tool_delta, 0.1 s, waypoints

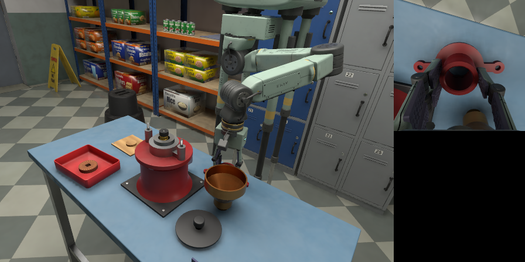R 117 470 637, 0 100 0, 90 0 -43, 51. Camera 512, 2 47 88, 100 -5 0

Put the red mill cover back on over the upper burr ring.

R500500502500499500490
